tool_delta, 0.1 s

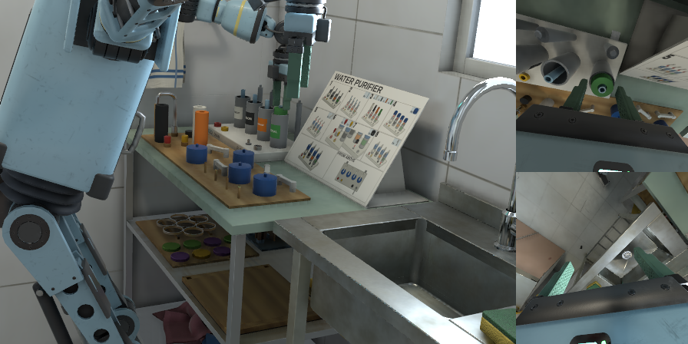R 80 190 1175, -1 100 0, 19 0 98, 110. L 92 384 2013, 0 100 -1, 44 -1 -90, 52. Base. Camera 543, 2 28 96, 100 -6 0

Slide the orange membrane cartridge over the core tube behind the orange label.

R500500500 L488495466500500499510 B500500500
